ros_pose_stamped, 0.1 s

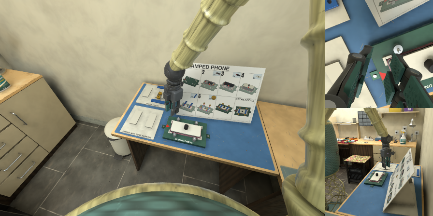R 636 -52 95, -1 -1 -100, -80 -60 1, 30. Base. Head 0 46. Camera 131 0 623, 70 0 -72, 0 -100 0
pose: {position: {x: 0.6355, y: -0.0520, z: 0.0950}, orientation: {x: 0.895, y: -0.445, z: -0.001, w: 0.005}}
gripper: {position: 0.0295}
base: {forward: 0.0000, left: 0.0000, turn_left: 0.000}
head: {pan: 0.000, tilt: 0.798}

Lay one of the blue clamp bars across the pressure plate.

pose: {position: {x: 0.6897, y: -0.0232, z: 0.0938}, orientation: {x: 0.789, y: -0.615, z: 0.002, w: 0.002}}
